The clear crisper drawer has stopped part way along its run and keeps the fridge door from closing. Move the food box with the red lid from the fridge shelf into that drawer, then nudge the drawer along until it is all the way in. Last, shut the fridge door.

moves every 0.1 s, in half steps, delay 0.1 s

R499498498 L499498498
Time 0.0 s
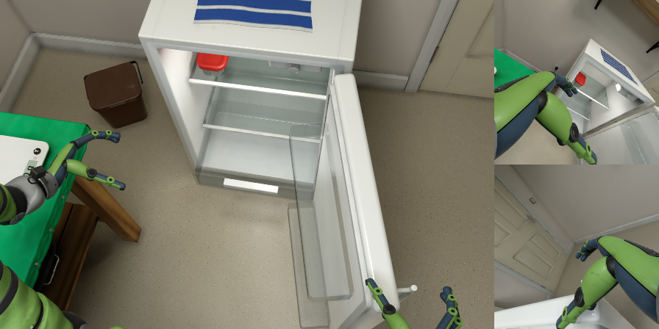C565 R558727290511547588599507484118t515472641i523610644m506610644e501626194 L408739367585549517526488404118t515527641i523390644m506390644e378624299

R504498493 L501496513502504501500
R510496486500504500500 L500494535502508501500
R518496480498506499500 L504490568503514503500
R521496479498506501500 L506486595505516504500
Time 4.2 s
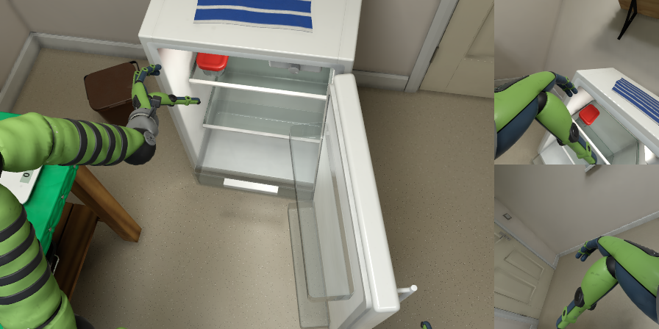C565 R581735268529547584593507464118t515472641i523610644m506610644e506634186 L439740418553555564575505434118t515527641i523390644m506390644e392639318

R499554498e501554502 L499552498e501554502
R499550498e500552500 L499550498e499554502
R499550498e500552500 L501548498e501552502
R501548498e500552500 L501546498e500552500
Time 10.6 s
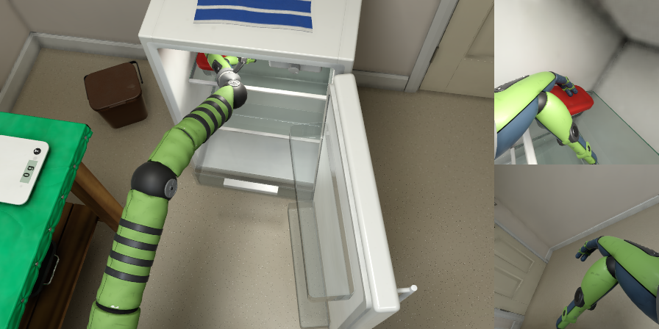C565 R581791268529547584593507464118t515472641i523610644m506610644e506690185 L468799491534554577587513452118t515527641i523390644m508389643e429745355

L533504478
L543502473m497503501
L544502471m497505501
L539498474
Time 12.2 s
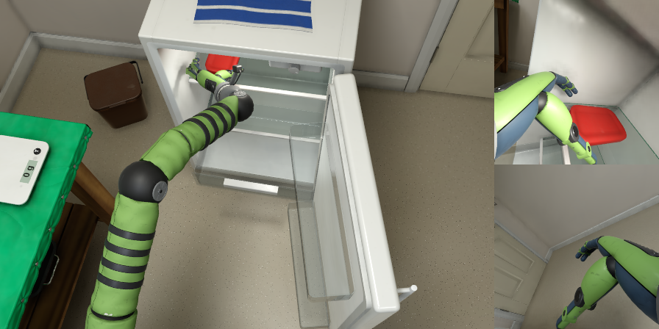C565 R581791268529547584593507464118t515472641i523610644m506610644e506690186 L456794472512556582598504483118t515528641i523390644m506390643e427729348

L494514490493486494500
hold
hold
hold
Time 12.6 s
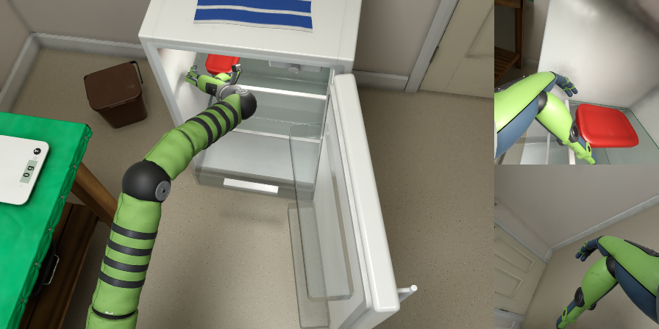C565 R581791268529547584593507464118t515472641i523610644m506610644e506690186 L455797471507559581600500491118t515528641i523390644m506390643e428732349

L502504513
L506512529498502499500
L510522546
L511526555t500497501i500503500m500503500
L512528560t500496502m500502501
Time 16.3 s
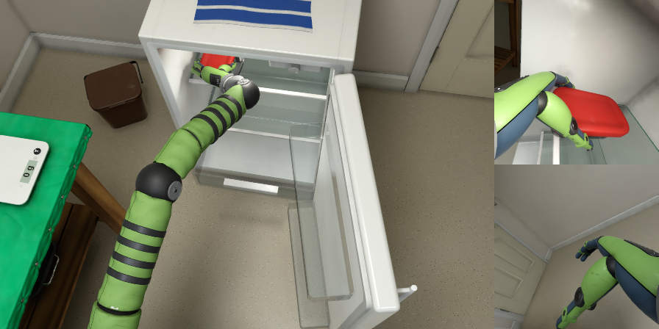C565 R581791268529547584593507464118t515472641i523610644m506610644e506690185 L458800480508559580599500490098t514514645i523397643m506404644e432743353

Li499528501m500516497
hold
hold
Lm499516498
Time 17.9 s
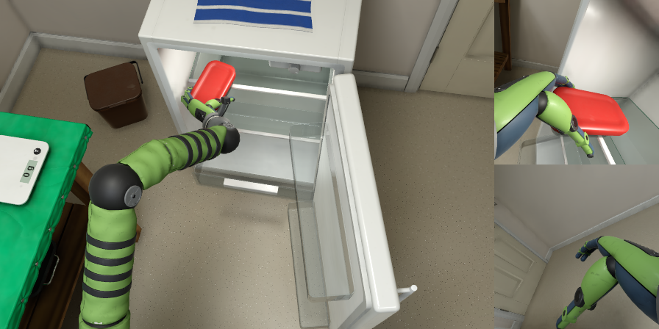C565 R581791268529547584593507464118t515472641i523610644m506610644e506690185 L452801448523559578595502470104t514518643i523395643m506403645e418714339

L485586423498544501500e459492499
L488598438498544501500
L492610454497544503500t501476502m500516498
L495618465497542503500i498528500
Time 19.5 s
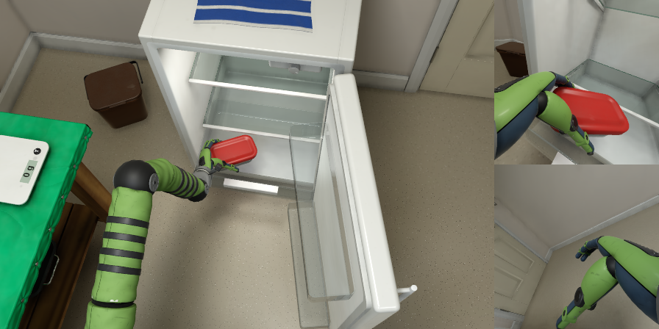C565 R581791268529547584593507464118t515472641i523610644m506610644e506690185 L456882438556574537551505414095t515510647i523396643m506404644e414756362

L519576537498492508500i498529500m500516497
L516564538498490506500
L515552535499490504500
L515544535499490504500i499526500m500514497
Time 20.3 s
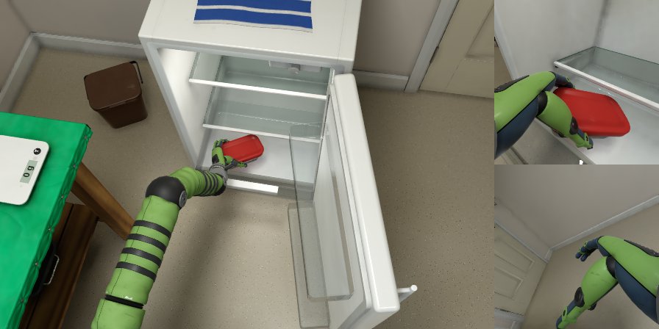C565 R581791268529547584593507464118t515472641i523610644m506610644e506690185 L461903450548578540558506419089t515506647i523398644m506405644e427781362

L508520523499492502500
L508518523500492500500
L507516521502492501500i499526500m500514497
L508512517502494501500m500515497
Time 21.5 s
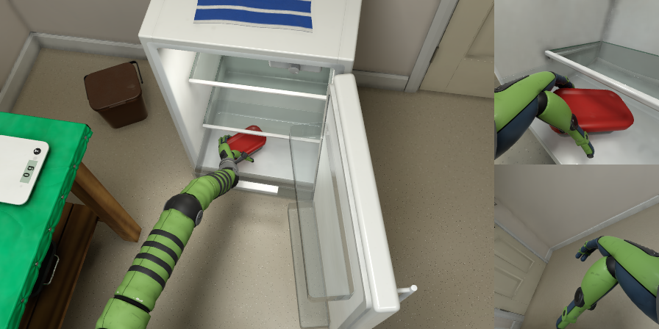C565 R581791268529547584593507464118t515472641i523610644m506610644e506690185 L465913461542578545568506427103t515516643i523395643m506402645e434801357

hold
L501504502t501483502i499524501m499512498
Lt500498501i500507501m500503500
Lt500504498i500498500m500498500
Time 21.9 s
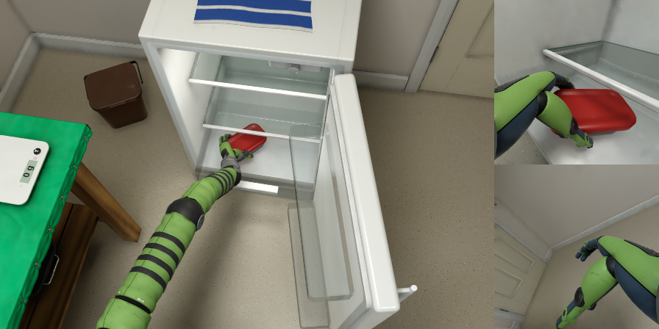C565 R581791268529547584593507464118t515472641i523610644m506610644e506690185 L465914463541579546569506428089t516505647i523398643m506405644e435805356

L501504496t500503497i500496500m500497500
Lt500498498i499498500m499498500
Lt500496501i499501501m499499500
Lt499503499i499498501m499495500
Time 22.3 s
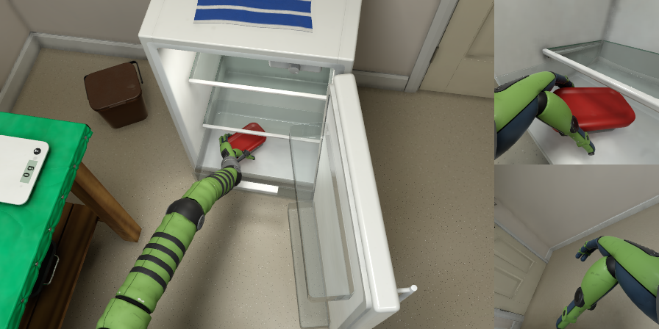C565 R581791268529547584593507464118t515472641i523610644m506610644e506690185 L465914463541579546569506428101t516512646i523391643m506400645e435806356

Lt499515496m500489500
Lm500491499
Lt500508497i501500500
hold
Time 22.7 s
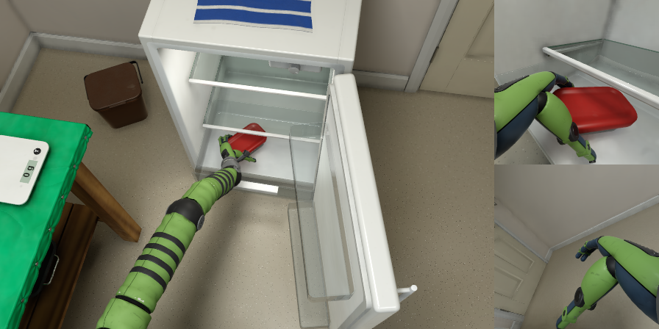C565 R581791268529547584593507464118t515472641i523610644m506610644e506690185 L465915463541579545569506428118t515524642i522388643m506391644e435806356

Lt500502499i501501501
hold
Li500501500
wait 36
L484488498
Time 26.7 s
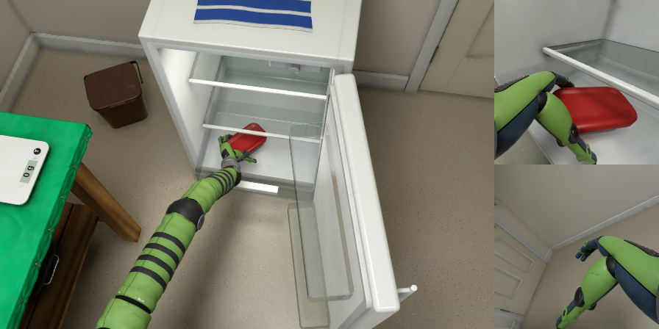C565 R581791268529547584593507464118t515472641i523610644m506610644e506690185 L465915463541579545569506428118t515527641i523390644m506390644e435806356

L468478495
L456454487502498499500
L457436477502494499500
L462418460505492497500
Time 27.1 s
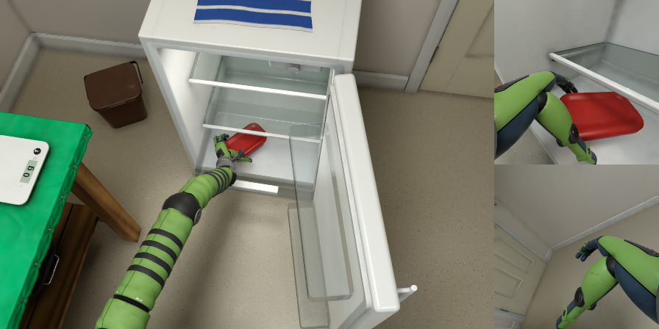C565 R581791268529547584593507464118t515472641i523610644m506610644e506690185 L460911462541579546570506428118t515527641i523390644m506390644e433800358

L469412441505490495500
L476412424506488493500
L483418412509488492500
L493428400509490492500
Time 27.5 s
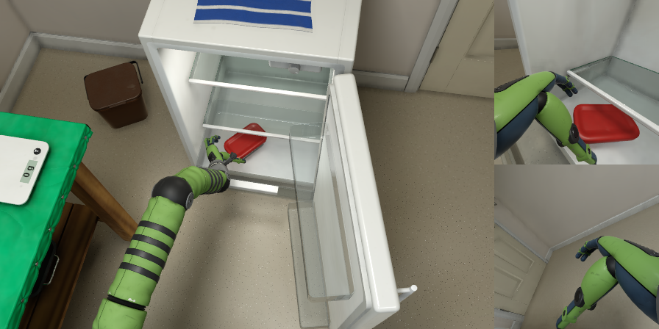C565 R581791268529547584593507464118t515472641i523610644m506610644e506690185 L455898454540576551573506432118t515527641i523390644m506390644e432779361

L500440392509492490500
L505452387509492490500
L512462385507492490500
L517474382507494491500
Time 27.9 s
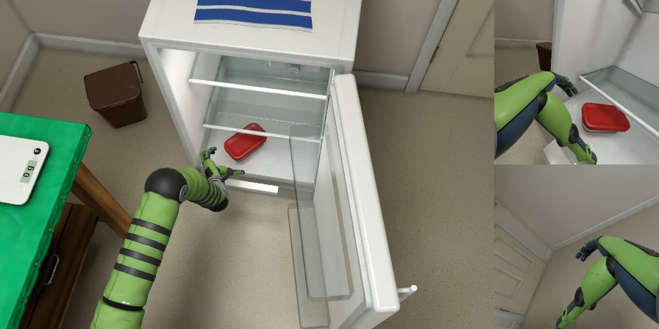C565 R581791268529547584593507464118t515472641i523610644m506610644e506690185 L455887436541571557578506437118t515527641i523390644m506390644e431763359

L519486383507496491500
L527500383505500491500
L530514386505502491500
L536530394505506491500
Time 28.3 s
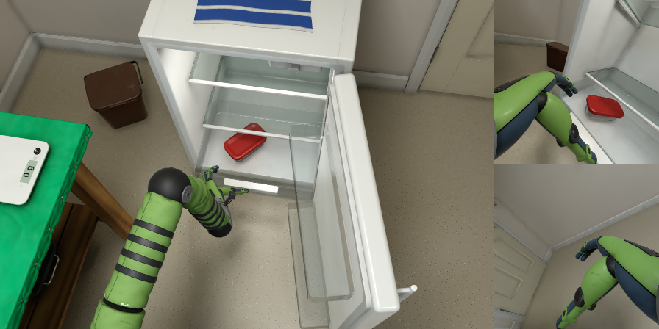C565 R581791268529547584593507464118t515472641i523610644m506610644e506690185 L459884414544566561579503439118t515527641i523390644m506390644e435758357

L544546404504508493500
L544558425504510493500
L543562446502512494500
L537556467502512494500
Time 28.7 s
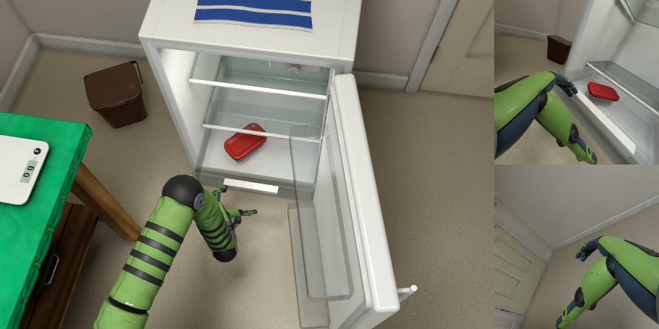C565 R581791268529547584593507464118t515472641i523610644m506610644e506690185 L465890400549563561577502436118t515527641i523390644m506390644e441766356

L530544482501510496500
L519526491501506498500
L507512496
L502502501500502500500
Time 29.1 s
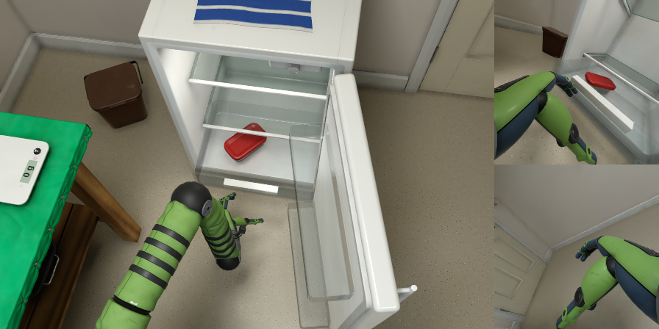C565 R581791268529547584593507464118t515472641i523610644m506610644e506690185 L471899395554561558573500432118t515527641i523390644m506390644e445776355

L498498499
hold
hold
L500498500
hold
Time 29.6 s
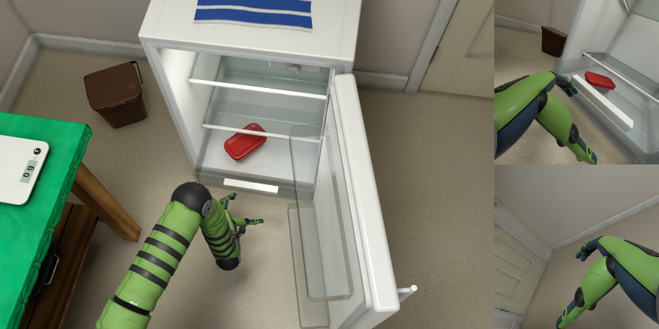C565 R581791268529547584593507464118t515472641i523610644m506610644e506690185 L471899395554561557573500431118t515527641i523390644m506390644e445776355

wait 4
L502498513
L506498524
L506496537
L507496540
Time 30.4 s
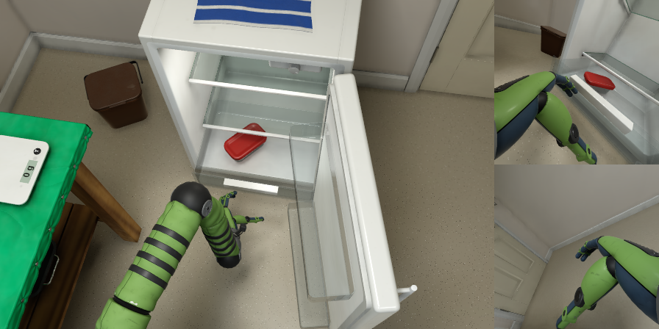C565 R581791268529547584593507464118t515472641i523610644m506610644e506690185 L472899397554561557573500431118t515527641i523390644m506390644e445776355

L509496548
L513496558
L515496577i501498500
L519496593
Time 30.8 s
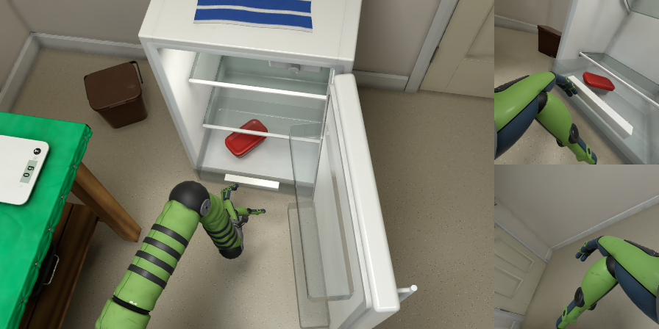C565 R581791268529547584593507464118t515472641i523610644m506610644e506690185 L473899404554561558573500432118t515527641i522391644m506390644e444776356

L520496605
L520496612i502497500
L520496612
L521496610
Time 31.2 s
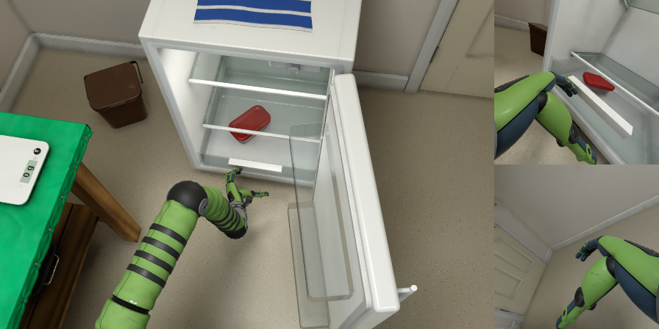C565 R581791268529547584593507464118t515472641i523610644m506610644e506690185 L477899423554561558573500432118t515527641i522391644m506390644e442777357

L518496597
L516496582i502496499
L512496562
L510496546
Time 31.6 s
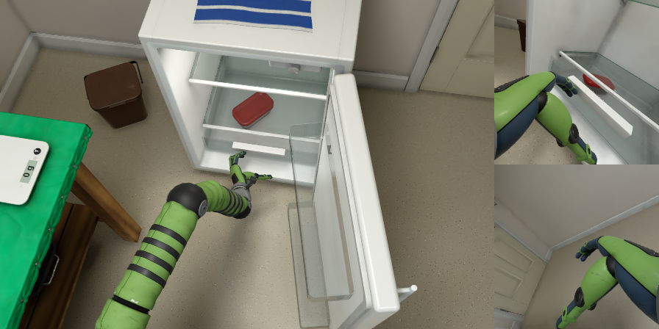C565 R581791268529547584593507464118t515472641i523610644m506610644e506690185 L480899439554562557573500432118t515527641i523391644m506390644e441782357

L505496533i502496499
L504496524
L502496515
L504498509i499501500
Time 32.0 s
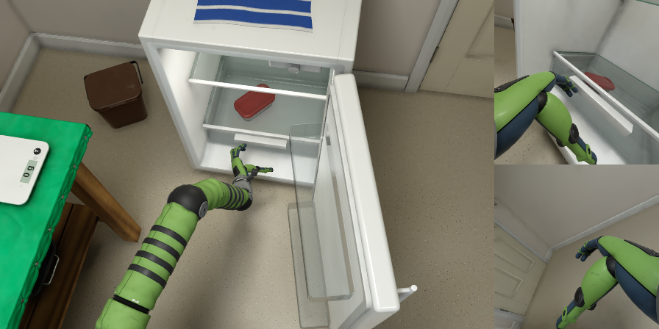C565 R581791268529547584593507464118t515472641i523610644m506610644e506690185 L481899445554561557573500431118t515527641i524387643m506390644e440785357

L502498507i499502501
L503498505i499502501
L500498506
L502496507i500501500
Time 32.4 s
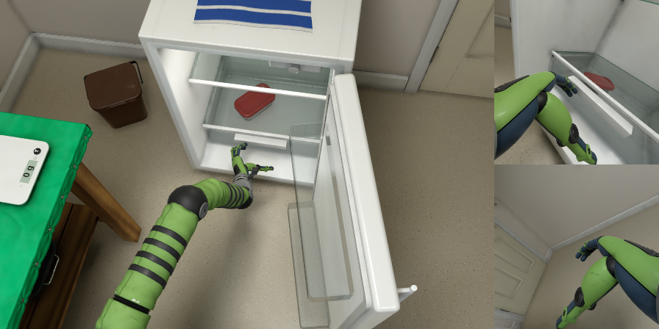C565 R581791268529547584593507464118t515472641i523610644m506610644e506690185 L481899446554561558573500431118t515527641i523389644m506390644e440786357

L502496509
L504496509
hold
Li502497499
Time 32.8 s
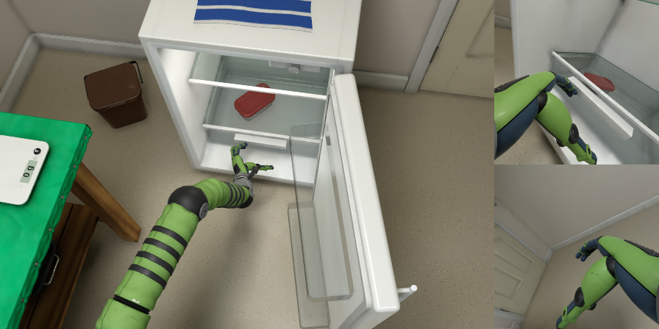C565 R581791268529547584593507464118t515472641i523610644m506610644e506690185 L481899447553561558573501432118t515527641i521392644m506390644e441786357

Li503496499
hold
Li503495500
Li504495500
hold
Li504495499
Li504494499
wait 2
Li504493498
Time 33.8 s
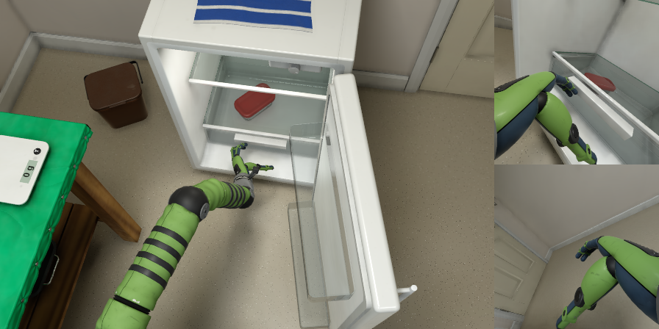C565 R581791268529547584593507464118t515472641i523610644m506610644e506690185 L481899446553562558574500433118t515527641i523391644m506390644e441787357

hold
hold
Li504493499
hold
Li504493499
Li504492498
hold
hold
Li505492498
hold
hold
hold
Li504491498
hold
hold
hold
hold
hold
hold
Li504491498
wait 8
L496486491
L492474471t500493502i502498499m500503500
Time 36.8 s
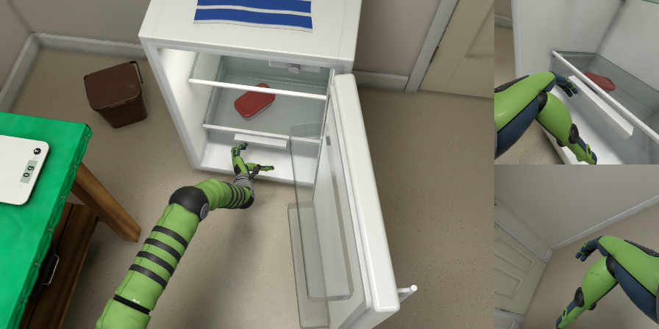C565 R581791268529547584593507464118t515472641i523610644m506610644e506690185 L481899446553562558574500433118t515527641i523390644m506390644e441787357

L488452447t500489502i500505500m500505500
L486436425499504502500i497509501m500505500
L486412419501504504500t500494501i498507501m500505500
L485398421503504505500t500497502i499506500m500505500
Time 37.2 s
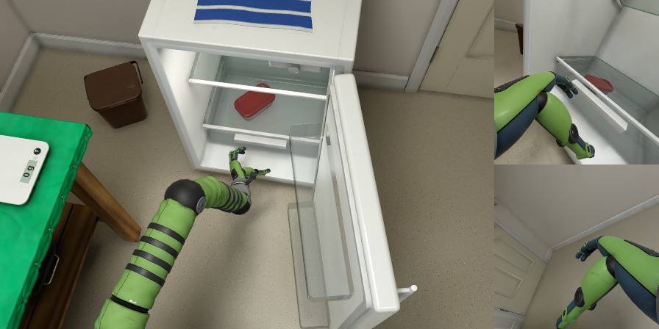C565 R581791268529547584593507464118t515472641i523610644m506610644e506690185 L480893439554561558573500431109t515517643i524392644m506394644e440777357

L490386426504504507500t500496500i500505500m500505500
L491384429504504507500t500498501i500505500m500505500
L493380431506506508500t500500501i500505500m500505500
L492380433506506510500t500497499i500505500m500505500
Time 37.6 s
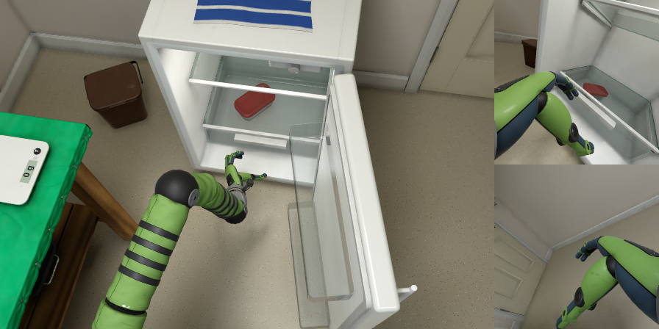C565 R581791268529547584593507464118t515472641i523610644m506610644e506690185 L478873424553562558571505430098t515513644i523400644m506401644e440756355

L495378438506506510500i500505500m500505500
L499378439506506510500t500497498i500505500m500505500
L498378441506504510500i500505500m500505500
L500378442507506510500i500505500m500505500
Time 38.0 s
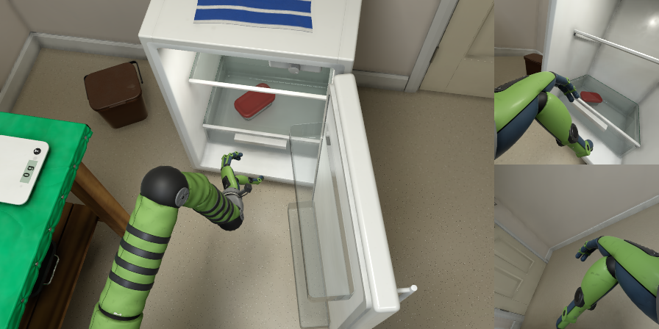C565 R581791268529547584593507464118t515472641i523610644m506610644e506690185 L476853413551563558568512427088t515510644i523407644m506408644e437736348

L502376442507506512500i500505500m500505500
L504376443507506512500t500495499i500505500m500505500
L506376443507506512500t500495501i500505500m500505500
L506376443507506512500t500495501i500505500m500505500
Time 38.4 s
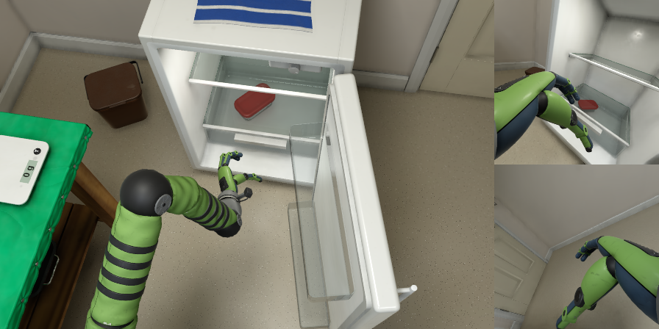C565 R581791268529547584593507464118t515472641i523610644m506610644e506690185 L477831404549565559564519426080t515509643i523413644m506414644e433718338

L508378444506506514500t500495501i500505500m500505500
L510376444506508514500t500495501i500505500m500505500
L514378444506508514500t500495501i500505500m500505500
L514376444506508514500t500495501i500505500m500505500
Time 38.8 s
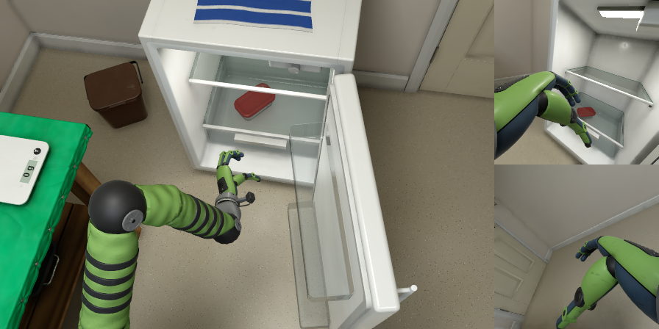C565 R581791268529547584593507464118t515472641i523610644m506610644e506690185 L478813395546566560560526425069t515503644i523419644m506420644e424703325

L518378443506508516500t500495501i500505500m500505500
L518378443506508516500t500495501i500505500m500505500
L522378444506508516500t500495501i500505500m500505500
L523378442505508518500t499496500i500505500m500505500
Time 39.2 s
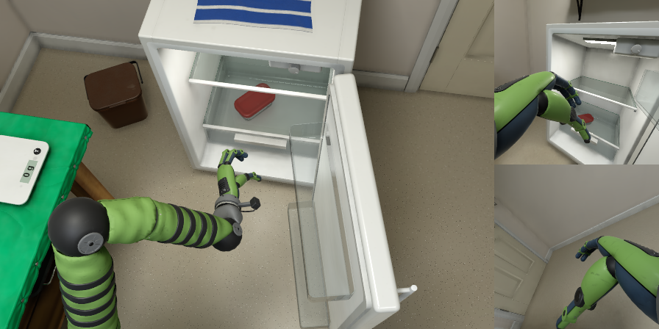C565 R581791268529547584593507464118t515472641i523610644m506610644e506690185 L480792386543568560553534423056t515497646i523425644m506426644e412692313

L527380441505508518500t499496500i500505500m500505500
L529382442505508520500t500496500i500505500m500505500
L535382441505510520500t500495500i500505500m500505500
L540384441505510520500t500495500i500505500m500505500
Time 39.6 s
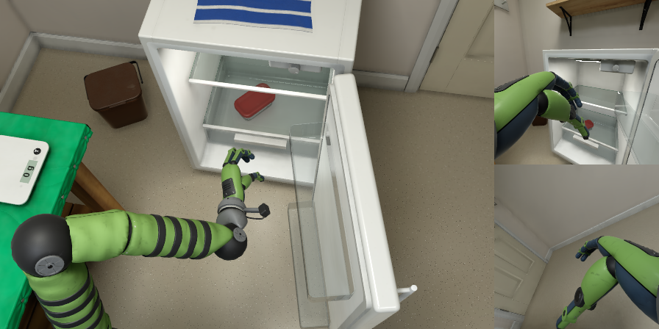C565 R581791268529547584593507464118t515472641i523610644m506610644e506690185 L485772376538570560546542422044t515491646i523432644m506433644e401687304

L545386438504510522500t500495500i500505500m500505500
L549390437504510522500t500495500i500505500m500505500
L554392436504510524500t500495500i500505500m500505500
L558396435504510524500t500495500i500505500m500505500
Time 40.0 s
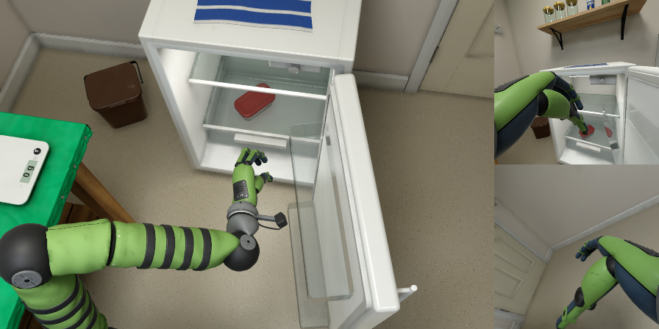C565 R581791268529547584593507464118t515472641i523610644m506610644e506690186 L493750364531574560534550420028t515483647i523439644m506440644e396686299

L565400433503512526500t500495500i500505500m500505500
L571404433501512525500t500495500i500505500m500505500
L577412433501512525500t500495500i500505500m500505500
L584418432499512527500t500495500i500505500m500505500
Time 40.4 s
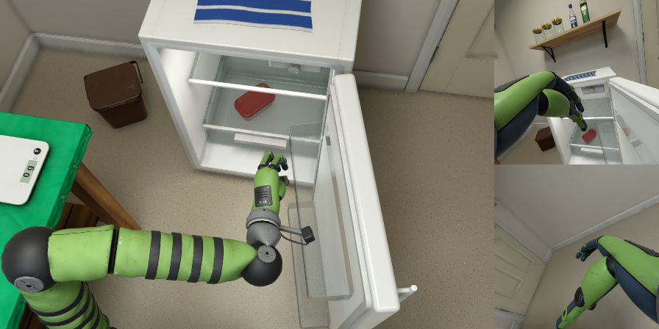C565 R581791268529547584593507464118t515472641i523610644m506610644e506690186 L504734353524577559520555419015t515477647i523446644m506447644e400685297

L591426430499512527500t500495500i500505500m500505500
L596434427497512526500t500495500i500505500m500505500
L600446427495512526500t500496500i500505500m500505500
L604456426494512527500t500496500i500504500
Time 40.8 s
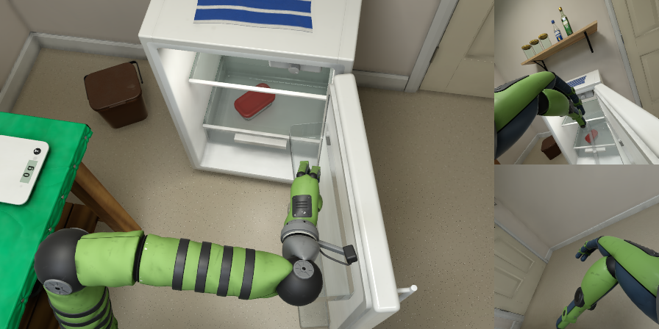C565 R581791268529547584593507464118t515472641i523610644m506610644e506690186 L517723342516581557507556418004t515471647i523451644m506453644e413686296

L608468429492512527500t500496499
L612480428491510524500
L612494428490510522500t500496499
L611508430490508520500t500499500
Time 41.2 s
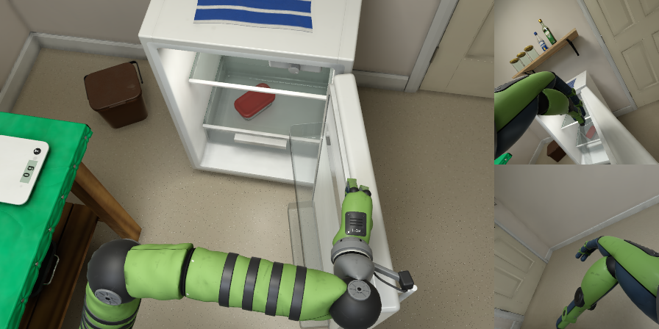C565 R581791268529547584593507464118t515472641i523610644m506610644e506690185 L537716328505586551492551415000t515467646i523455644m506456644e434689293

L606518435490508520500t500496500i499503498m500501499
L600524439491508516500
L581524448492506512500
L563520460493504509500
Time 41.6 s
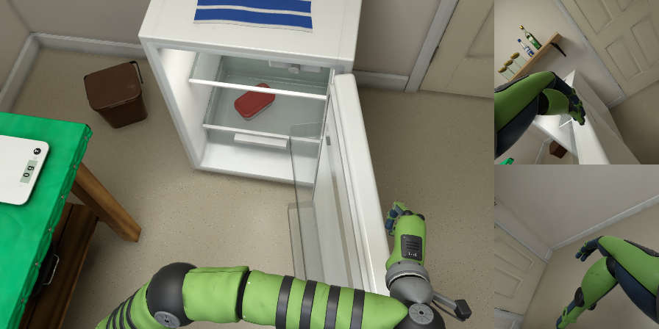C565 R581791268529547584593507464118t515472641i523610644m506610644e506690185 L553719317497589546483545412000t515466646i523455644m506456644e456699285

L536512477
hold
hold
hold
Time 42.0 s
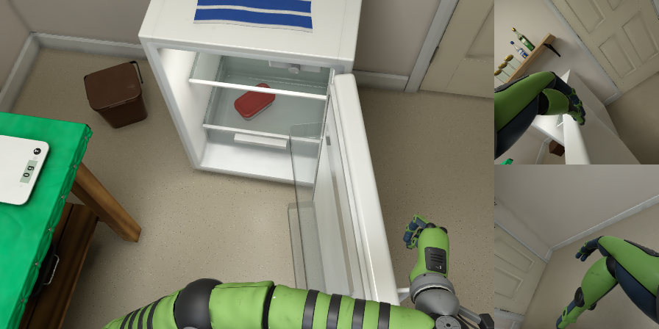C565 R581791268529547584593507464118t515472641i523610644m506610644e506690185 L562722312494590543480541411000t515466646i523455644m506456643e467706279

hold
hold
L498500501
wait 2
L496498501
hold
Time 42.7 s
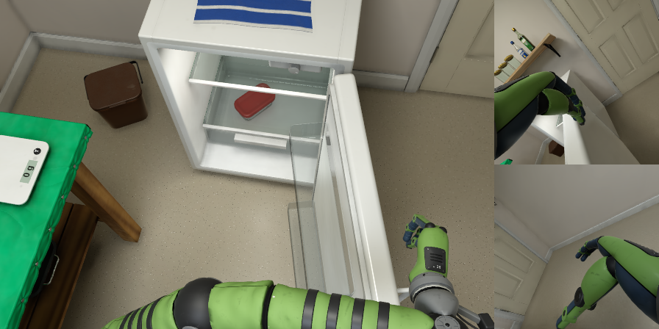C565 R581791268529547584593507464118t515472641i523610644m506610644e506690185 L562723312494590544480542411000t515466646i523455644m506456643e466706280

hold
hold
L504516499
L509536498499498502500
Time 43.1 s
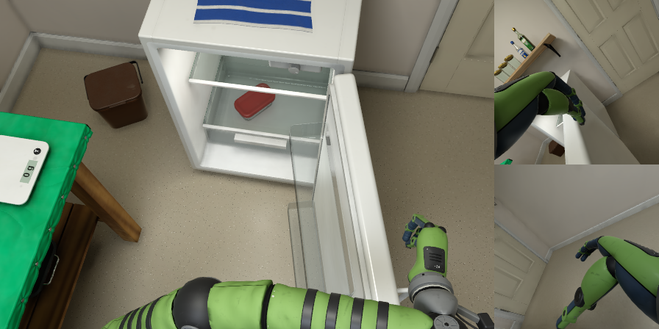C565 R581791268529547584593507464118t515472641i523610644m506610644e506690185 L562723312494590544480542411000t515466646i523455644m506456643e466706280

L511552497
L507556496
L501554496500498500500
L495552496
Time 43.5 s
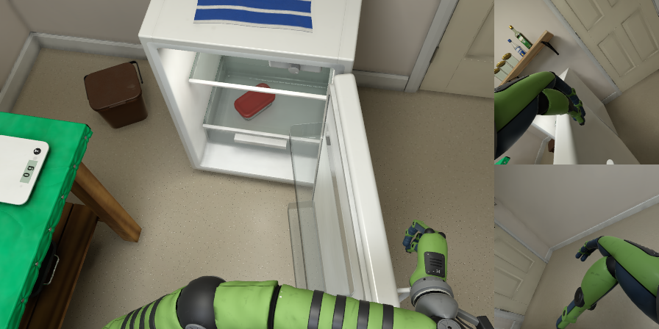C565 R581791268529547584593507464118t515472641i523610644m506610644e506690185 L563731312493590543480541411000t515466646i523455644m506456643e467707281

L484546498
L473540499
L463528500
L454520499501500498500
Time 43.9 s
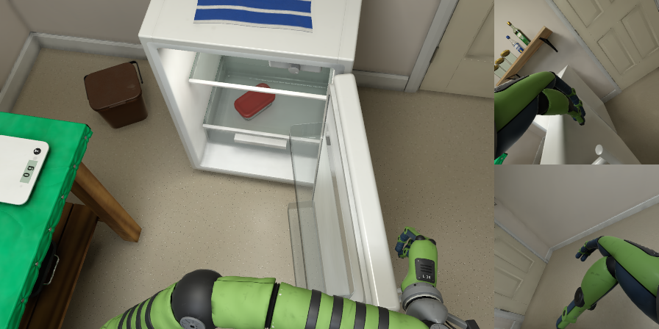C565 R581791268529547584593507464118t515472641i523610644m506610644e506690185 L561739311493590543481541411000t515466646i523455644m506456643e465706283

L446510499502500499500
L437506501505500497500
L426504504507500498500
L415502505509500496500
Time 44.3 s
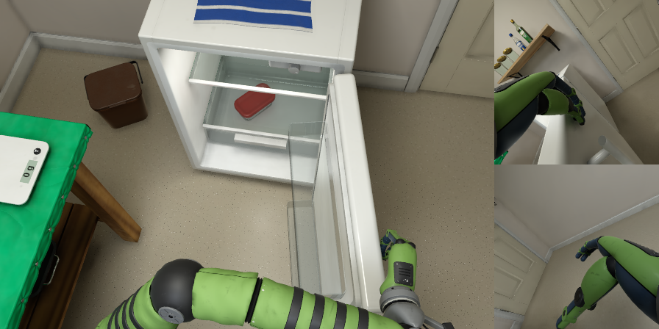C565 R581791268529547584593507464118t515472641i523610644m506610644e506690185 L552742311494589545481544412000t515466646i523455644m506456643e457700287

L402502508511500497500
L390502508514498496500
L378502513514498494500
L368502519514496494500
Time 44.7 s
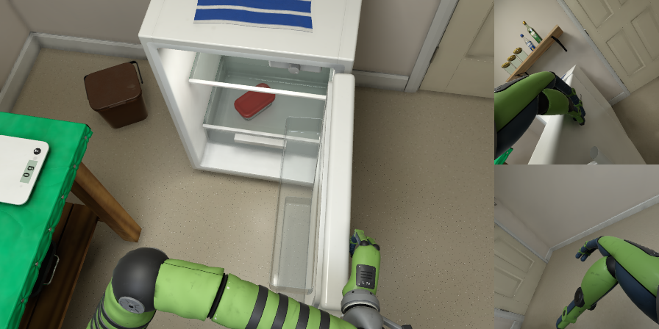C565 R581791268529547584593507464118t515472641i523610644m506610644e506690185 L536742313497586552482550416000t515466646i523455644m506457643e443693290

L364500524515494492500
L365500530515492490500
L369500536513490489500
L371500542512488487500
